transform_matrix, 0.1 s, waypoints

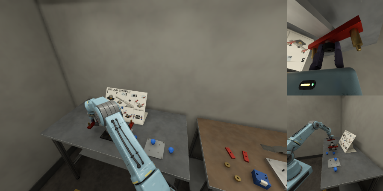R 799 32 127, 36 8 -93, -21 98 0, 28. Base. Camera 11 129 747, 68 -54 -50, -62 -79 0
matrix: -0.908 -0.209 0.364 0.799 -0.193 0.978 0.080 0.032 -0.372 0.003 -0.928 0.127; gripper: 0.028
base: 0.000 0.000 0.000

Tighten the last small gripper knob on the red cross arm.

matrix: -0.916 0.178 0.361 0.803 0.164 0.984 -0.069 0.032 -0.367 -0.004 -0.930 0.127; gripper: 0.000
